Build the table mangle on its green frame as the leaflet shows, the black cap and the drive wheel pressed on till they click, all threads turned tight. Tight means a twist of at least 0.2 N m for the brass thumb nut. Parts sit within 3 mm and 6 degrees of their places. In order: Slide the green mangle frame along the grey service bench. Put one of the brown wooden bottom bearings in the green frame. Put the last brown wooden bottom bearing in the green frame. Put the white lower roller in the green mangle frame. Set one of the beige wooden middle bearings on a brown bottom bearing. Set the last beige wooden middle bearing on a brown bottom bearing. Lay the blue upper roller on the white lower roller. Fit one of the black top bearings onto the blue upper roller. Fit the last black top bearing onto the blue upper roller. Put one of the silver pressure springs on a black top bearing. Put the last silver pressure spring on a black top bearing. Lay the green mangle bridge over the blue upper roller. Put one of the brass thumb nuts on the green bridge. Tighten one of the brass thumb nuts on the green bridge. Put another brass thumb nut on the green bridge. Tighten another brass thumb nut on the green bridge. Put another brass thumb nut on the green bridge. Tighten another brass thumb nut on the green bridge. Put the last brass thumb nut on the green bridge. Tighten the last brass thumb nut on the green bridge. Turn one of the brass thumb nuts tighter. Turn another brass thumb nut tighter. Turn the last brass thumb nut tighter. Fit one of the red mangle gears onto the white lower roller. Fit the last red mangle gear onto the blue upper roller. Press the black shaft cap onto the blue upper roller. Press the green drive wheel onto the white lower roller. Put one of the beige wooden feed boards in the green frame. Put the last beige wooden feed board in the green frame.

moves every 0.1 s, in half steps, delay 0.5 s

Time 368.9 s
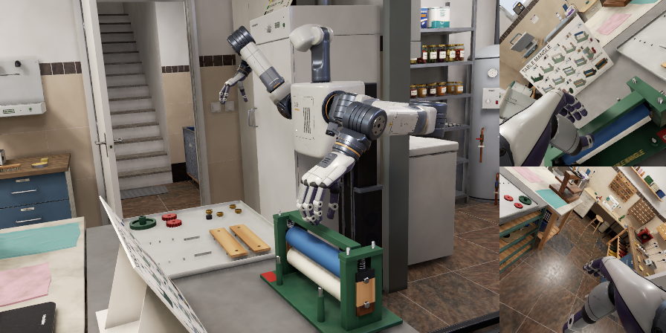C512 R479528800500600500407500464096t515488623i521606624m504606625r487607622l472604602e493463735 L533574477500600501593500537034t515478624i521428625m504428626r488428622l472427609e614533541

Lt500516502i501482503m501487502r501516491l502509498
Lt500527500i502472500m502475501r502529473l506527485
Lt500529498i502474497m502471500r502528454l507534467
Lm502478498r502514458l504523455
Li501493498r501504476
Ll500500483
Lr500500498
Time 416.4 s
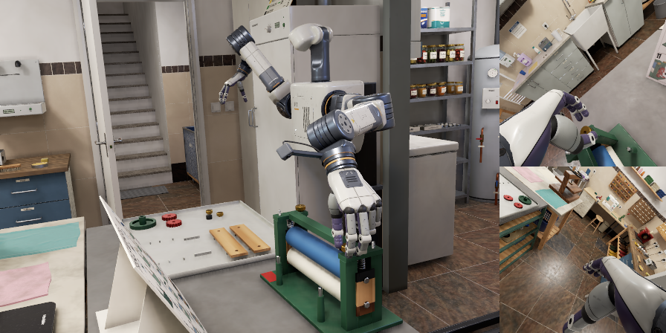C512 R479528800500600500407500464096t515488623i521606624m504606625r487607622l472604602e493462735 L541576440500600500476500597033t523479625i524432625m506432625r490460566l478461559e578526535

L433502488
L457500474i500507499m500501500
L484500456i500502499m501506499
L520498459
L540500482i500499500m500501500
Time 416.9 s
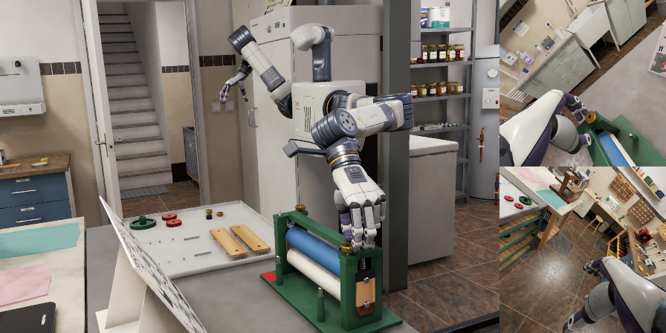C512 R480528800500600500407500464096t515488623i521606624m504606625r487607622l472604602e493462735 L543576446500600500475500597030t514474624i523427626m506431625r490460566l479461560e590527535

L555500503
L561500514
L551500528t493498500
L526500545t491493499
L487500542t496494499
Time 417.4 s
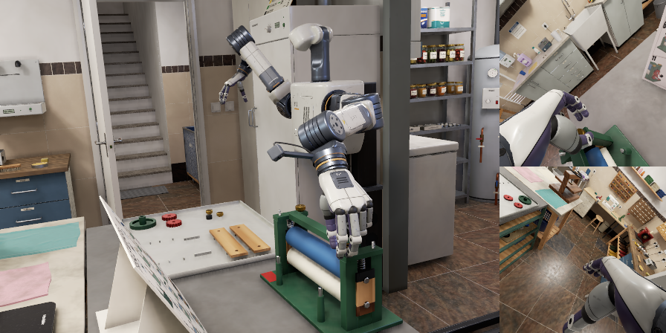C512 R479528800500600500407500464096t515488623i521606624m504606625r487607622l472604602e493462735 L537576438500600500476500597028t515475624i524432625m507432625r490460566l479461560e572527536

L460502518t500498500
L443502498t501500500
L432502490e426488496
L449502479i500507499
L473498460
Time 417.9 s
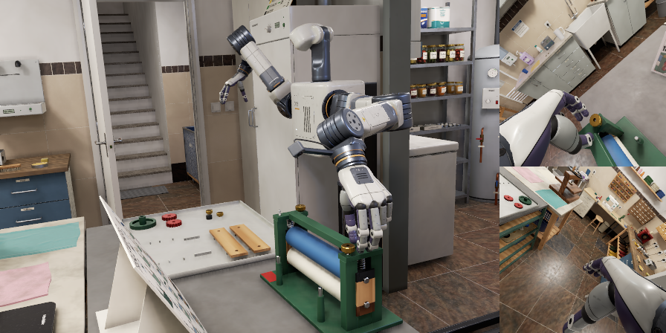C512 R480528800500600500407500464096t515488623i521606624m504606625r487607622l472604602e493462735 L546576445500600500476500597028t514475624i524432625m506432625r490460566l479461560e590527535

L501500453i500501500m500506499
L509500467m500501500
hold
Li500499500
hold
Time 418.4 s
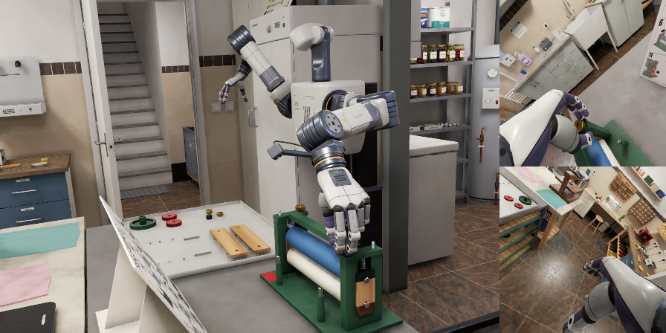C512 R480528800500600500407500464096t515488623i521606624m504606625r487607622l472604602e493462735 L536577444500600500476500597030t514474624i524431625m506427626r490460566l479461560e581525535

hold
hold
L519500505
L542500508
L558500513
